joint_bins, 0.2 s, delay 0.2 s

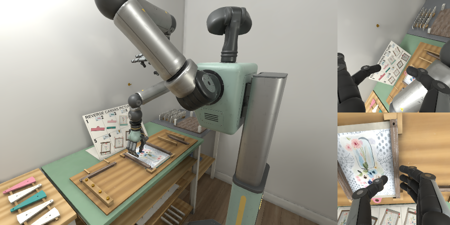R joints 86 -19 -108 63 -73 4 82, 468 165 84, -1 0 -100, -1 100 0, 26, tips 0 -23 145, 23 21 147, 0 21 147, -23 21 147. L joints 146 33 -99 128 -62 2 -146, 498 16 547, 68 -35 -65, -73 -45 -52, 53, tips 0 36 132, 23 -103 129, 0 -34 134, -23 -102 129. Torso joints 795. Base. Camera -177 715 611, 57 -76 -32, -79 -61 2

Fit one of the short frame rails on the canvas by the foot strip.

137 151 118 169 139 125 146 56 128 128 128 128 128 128 128 128 128 128 128 128 128 129 128 129 128 128 128 108 128 128 128 128 128 128 128 128 128 128 128 128 128 128 128 128
